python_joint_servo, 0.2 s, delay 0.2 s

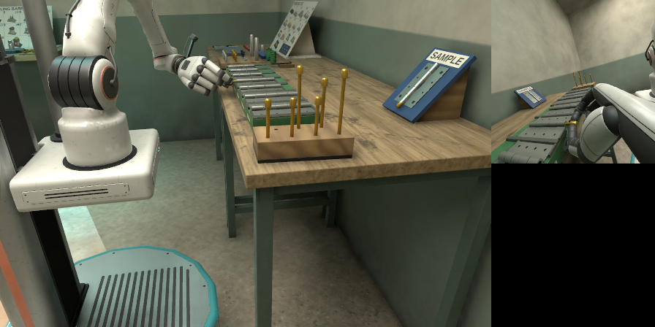R joints -73 34 109 -100 125 160, 426 309 856, 83 -24 -50, -7 -94 34, 0, tips 25 51 154, 26 80 156, 9 64 89, -14 61 79, -31 59 72. Torso joints 364. Base. Camera 292 -826 1118, 13 89 -43, 99 -16 -2
arm.servo_j([-1.270, 0.587, 1.894, -1.743, 2.175, 2.787])
arm.gripper.move(0.000)
arm.move_thumb(0.025, 0.051, 0.154)
arm.move_index(0.026, 0.080, 0.156)
arm.move_middle(0.009, 0.064, 0.089)
arm.move_ring(-0.014, 0.061, 0.079)
arm.move_little(-0.031, 0.059, 0.072)
torso.move(0.364)
base.move(0.000, 0.000, 0.000)

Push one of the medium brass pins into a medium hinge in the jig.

arm.servo_j([-1.271, 0.588, 1.895, -1.744, 2.174, 2.791])
arm.gripper.move(0.005)
arm.move_thumb(0.025, 0.047, 0.154)
arm.move_index(0.026, 0.083, 0.156)
arm.move_ring(-0.014, 0.062, 0.079)
